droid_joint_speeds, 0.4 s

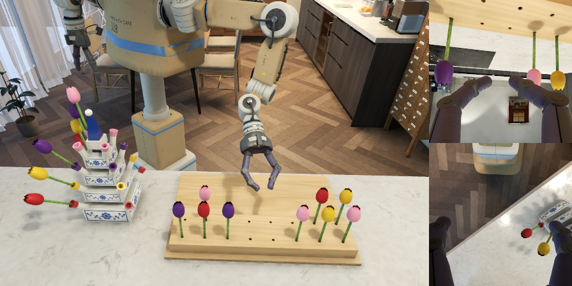R joints 116 -16 -90 87 -84 25 104, 282 37 341, 0 0 -100, 0 100 0, 126, tips 0 -74 146, 0 74 147. L joints 69 109 -146 111 45 -39 15, 174 719 177, 53 66 -53, -81 58 -8, 21, tips 0 19 146, 0 -19 147. Torso joints 743. Base. Camera 678 1019 714, -59 -57 -57, -69 73 0

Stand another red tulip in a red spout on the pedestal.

[-0.01, 0.00, 0.00, 0.02, 0.00, -0.01, 0.02, 0.00, 0.000, 0.000, 0.000, 0.000, 0.000, 0.000, -0.57, -0.44, -0.04, -0.55, -0.11, -0.43, 1.07, 0.83, 0.000, 0.000, 0.000, 0.000, 0.000, 0.000, 0.003, 0.000, 0.000, 0.000]
